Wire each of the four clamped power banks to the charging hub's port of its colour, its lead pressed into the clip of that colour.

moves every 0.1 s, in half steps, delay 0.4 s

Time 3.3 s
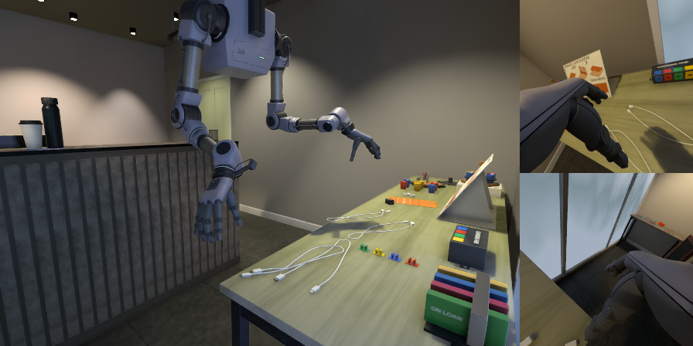C510 R479562408524596485458496409096t515488623i526605624m505606625r484606622l460602603e431487497 L617531542510599489401510504096t515512623i526395624m505394625r484394622l460398603e521487595

hold
Lm500502500
Lm500519499r501511501l500502501
Lm500544485r504542494l505524507
Lm500556462r505563467l511553495
Li500501500m500543456r504552447l512561467
Lm500519467r501525456l508540453
Lr500505478l502512464
Li500499500m500501493r500501493l499499484
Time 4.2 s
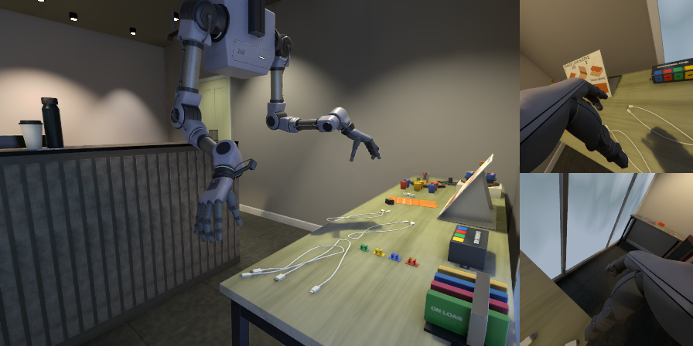C510 R479562408524596485458496409096t515488623i526605624m505606625r484606622l460602603e431487497 L617531542509599489401510504087t515512623i526395624m505426618r486421621l463411608e521487595

Lm500500496r500500495l500499494
Rm500498500 Lr500499496
Rm500481499r501490501l500498501
Rm500456485r504458494l505476507 Ll500500499
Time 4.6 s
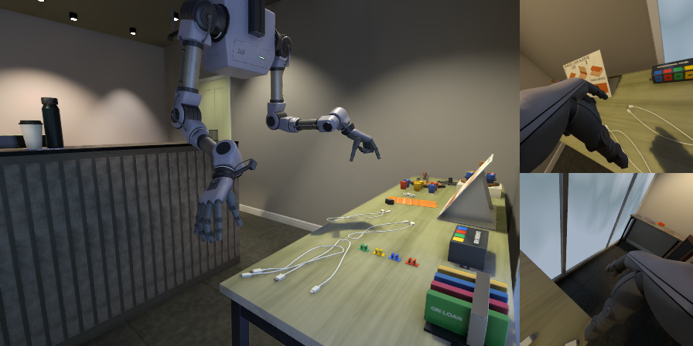C510 R479562408524596485458496409096t515488623i526605624m505606625r484606622l460602603e431487497 L617531542509599489401510504071t515512623i526396625m505456578r489461571l473463564e521487595

Rm500444462r505436467l511447495
Ri500499500m500457456r504447447l512439467
Rm500481467r501476456l508460453
Rm500495486r500496477l502488464
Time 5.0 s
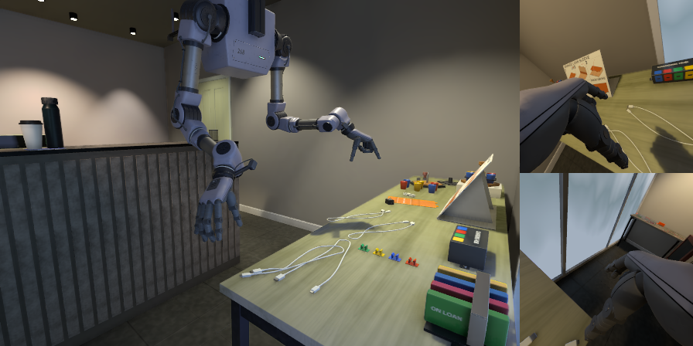C510 R479562408524596485458496409096t515488623i526605624m505595625r484600622l461601604e431487497 L617531542509599489401510504072t515512623i526395625m505456575r489460567l473462560e521487595

Ri500501500m500499493r500499493l499501484
Ri500499500m500500495r500500495l500501494 Li500501500
R503494498500498500500t500503501i499492501 L506498501506502498500t500497501i500504501
R509486491500494503500t500507501i499488501 L516494501511504495500t500493501i499507501
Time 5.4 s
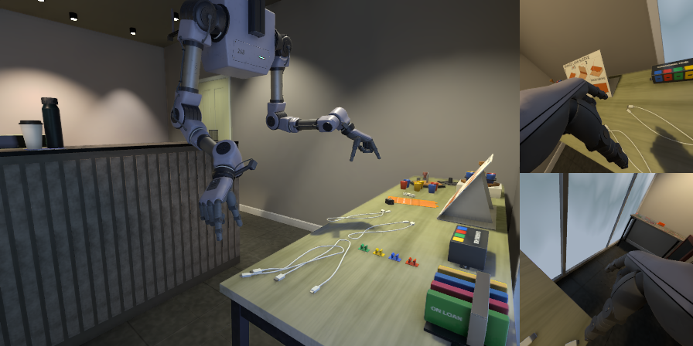C510 R479562408524596485458496409071t515488623i526604625m505544580r489540573l473536570e431487497 L617531542509599489401510504072t515512623i526395625m505456575r489460567l473462560e521487595

R519472482499486508500t500510501i499488500r500500499l500500499 L534486500525508490500t500490501i499509501
R529458475498478511500t500511501i499489496 L550478501538512485500t500489500i499510500
R537444469496474512500t500510498i499489491 L560470499547514484500t500490498i499510497
R536440472498472514500t500511493i499490487 L562464501550514484500t500489493i499510492
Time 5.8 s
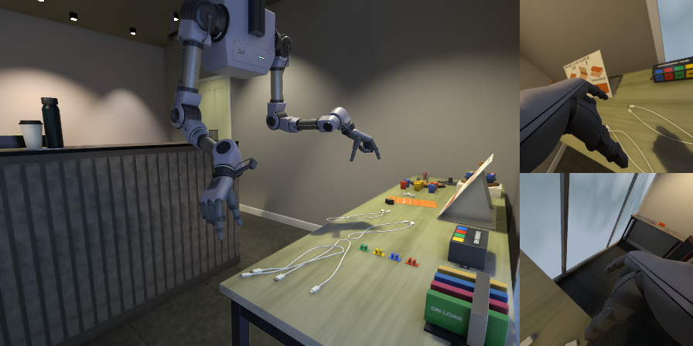C510 R480561408524596485459496409068t515489623i525599625m505544574r489540567l473538560e431487497 L618530543510599492401511505069t515511623i526397625m505456575r489460567l473462560e521487595

R536438472498470514500t500511489i499490488 L562458501552514483500t500489489i499510489
R535438473496468515500t500511486i499491493 L559452497553514485500t500489486i499510487
R534436476496468515500t500510490i499490497 L555446495554512486500t500490490i499510491
R534436479495468513500t500510494i499494499 L551442493551508489500t500490494i499510495
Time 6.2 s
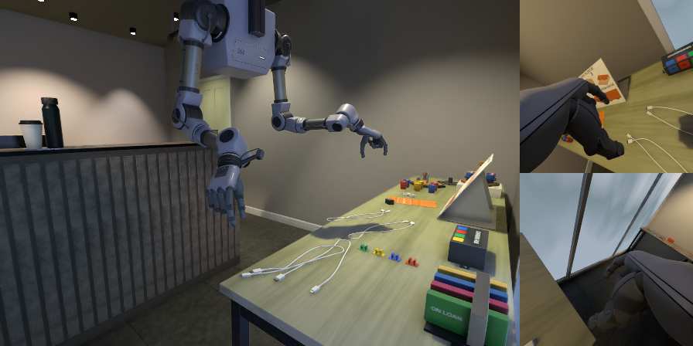C510 R486551402518598487475492404046t515503624i524583619m505544574r489540566l473538560e433488494 L630525544521596519403517519048t515497623i524411624m505456575r489460566l473462560e528488587

R531436481493466515500t500510498i499495500 L541452496543506492500t500491499i499506499
R530436484493466515500t500505499i499493498m500500499r500500499l500500499 L527466496530504494500t501493499i500506498m500500498r500500498l500500499
R531432485492466516500t500500499i500499500m500500501r500501500l500499500 L514480500517504496500t500499500i500501500m500500499r500500499l500501500
R530430486490464517500t500501500i500499500m500500501r500501500l500499500 Lt500499500i500503500l500501500
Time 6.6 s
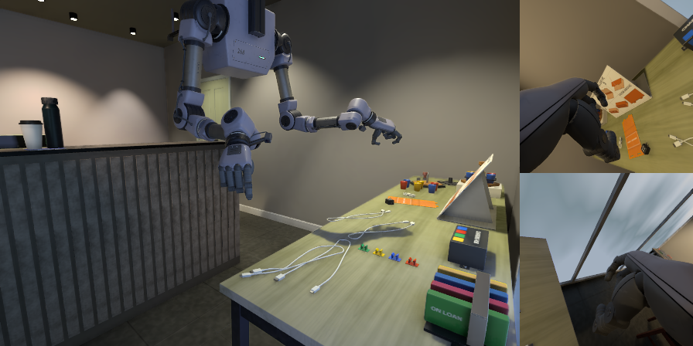C510 R494538397510599487499487401026t515517610i523571610m505544574r489540566l473538560e436488490 L643513545534579552408517535028t515483609i523425610m505456575r489460566l473462560e537487576

R526432489489464515500t500502500i500502501r500500501l500500501 Lr500500501l500500501
R525432490489464515500t501505499i500494498m500500498r500500499l500501499 L500500500t500499499i500504499l500499500
R524430493487464516500t500501500i500501500m500499500r500499500l500501500 Lt501490496i499511495m500500498r500500498l500499498
R524430495484464516500 Lt500499500i500501500m500500501r500500501l500500499
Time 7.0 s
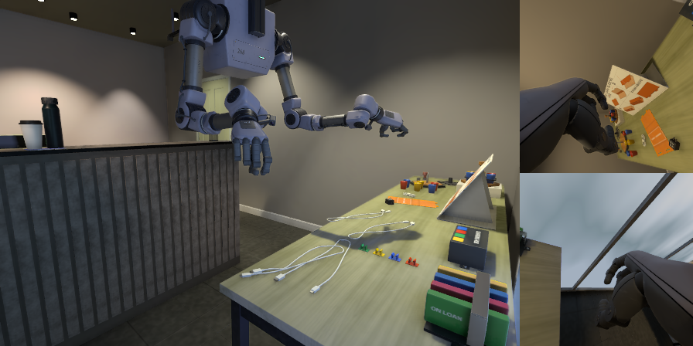C510 R500523393502598483526483405017t515523608i523566609m505544574r489540566l473537559e438488486 L648506545538566565409513540018t516476608i523431609m505456574r489460565l473463559e543486569

R522430497484462516500m500500501 Li500497502r500500501l500500501
R520428498483462517500 Lr500500501l500500501
R520428498480462517500
R518430502477462516500 Li500499500
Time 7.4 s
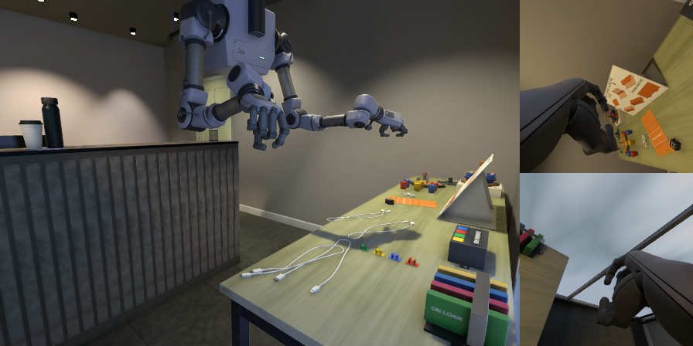C510 R505508391496596473553479418013t516526608i523565609m505543574r489540566l473538559e441488482 L648506545538566565409513540010t516472607i522438607m505456573r489460565l473462559e543486570

R517426503475462517500
R516428506475462517500
R516428506474464516500
R513432508473466517500
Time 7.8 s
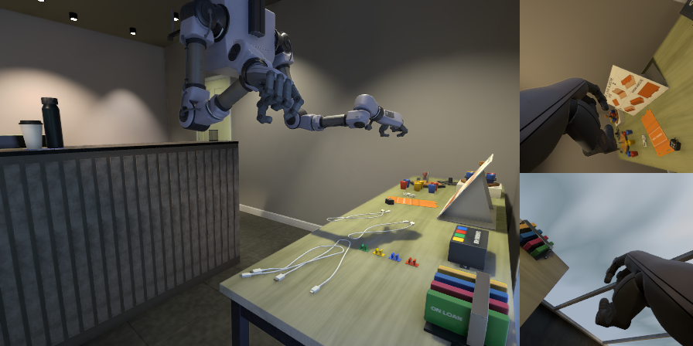C510 R510492390495591458576477440016t516525608i523568609m505544574r489540566l473538559e444488478 L648506545538566564409513540015t516475608i523433610m505456575r489460566l473462559e543486570

R510442508476470514500
R506462505484480509500
R502478503492488506500
L500500500
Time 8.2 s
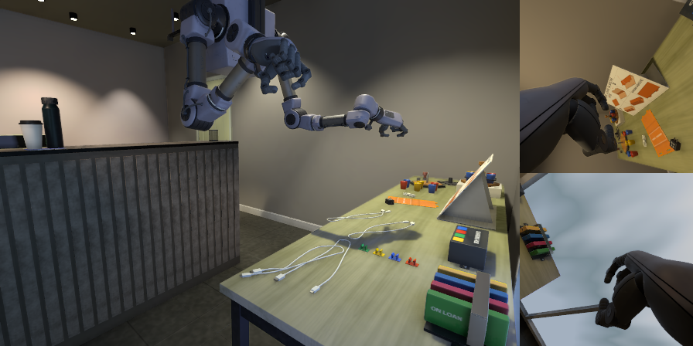C510 R513476391498580440592478468016t516525608i523568609m505544574r489540566l473538559e447487475 L648506545538566564409513540015t516475608i523432610m505456575r489460566l473462559e543486570

hold
hold
B501501498
B505510488
